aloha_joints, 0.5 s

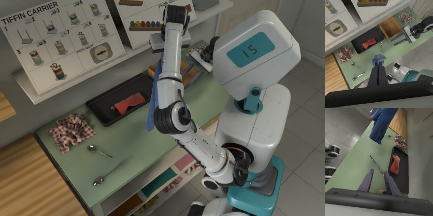R joints 48 93 -40 132 -76 53 -46, 413 -243 958, 44 51 -74, 90 -23 38, 40. L joints 141 14 -87 70 -52 100 19, 403 0 1266, 23 -25 -94, -74 -67 -1, 2. Torso joints 290. Base. Camera 51 764 1942, 29 -61 -74, -90 -43 0
[2.470, 0.250, -1.514, 1.219, -0.900, 1.746, 0.335, 0.01, 0.830, 1.619, -0.705, 2.301, -1.330, 0.918, -0.795, 0.31, 0.290, 0.000, 0.000, 0.000]

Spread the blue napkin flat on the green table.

[2.520, 0.192, -1.504, 1.269, -0.845, 1.698, 0.443, 0.02, 0.871, 1.543, -0.647, 2.280, -1.397, 1.135, -0.904, 0.31, 0.290, 0.000, 0.000, 0.000]
